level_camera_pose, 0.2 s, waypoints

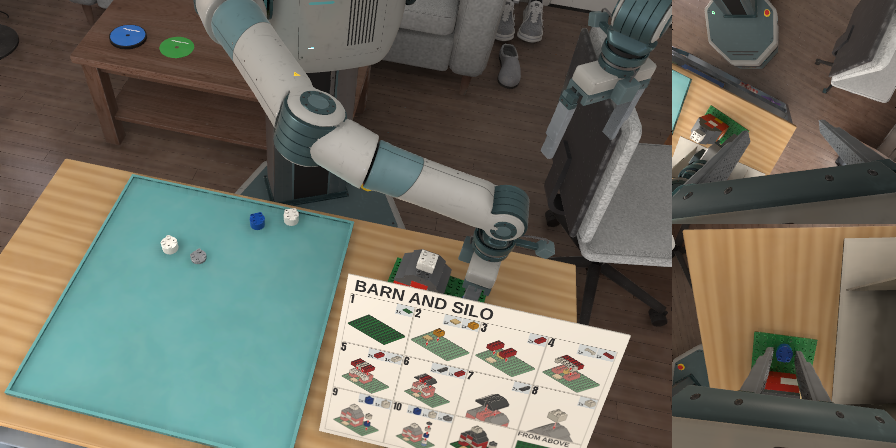R 313 1021 627, 0 100 -1, -38 -1 -93, 40. L 484 776 817, 0 100 0, 92 0 40, 128. Base. Camera 1064, 5 79 61, 100 -6 0
R578755407500600499462499407040 L621694454500600500592500540128 B500500500

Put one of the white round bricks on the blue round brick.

R577741407500600499461499408040
